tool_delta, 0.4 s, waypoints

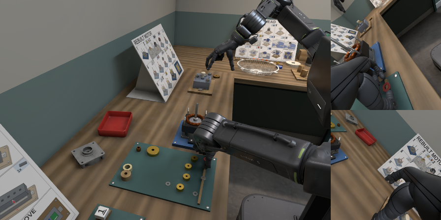R 231 309 864, 0 100 0, -99 0 10, 81, tips 13 -11 103, 20 88 105, 6 90 105, -8 34 56, -18 33 50. L 136 471 498, 0 100 0, -10 0 -99, 16, tips 14 -20 91, 14 -60 92, 5 -37 62, -8 -34 55, -18 -33 49. Base. Camera 482, 1 51 86, 100 -2 0

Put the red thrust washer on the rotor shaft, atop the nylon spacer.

R500500500i500501500m500500500r500500500l500500499 L496504480500500500499t499500500i500501500m500500500r500500500l500500501 B500500500
